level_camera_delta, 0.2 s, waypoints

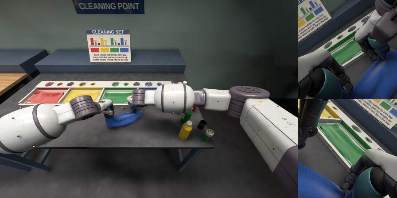R -112 612 481, 0 100 0, -41 0 91, 0, tips 22 49 151, 30 67 154, 6 68 153. L -240 554 391, 0 100 1, 0 1 -100, 0, tips 21 -53 151, 29 -69 154, 6 -68 153. Base. Head 0 46. Camera 633, 0 72 70, 100 0 0

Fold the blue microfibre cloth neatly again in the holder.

R501493499500500500503t499495501i500505501m500505502 L500500500500500500500t503487495i500512495m500503499 B500500500 E500500
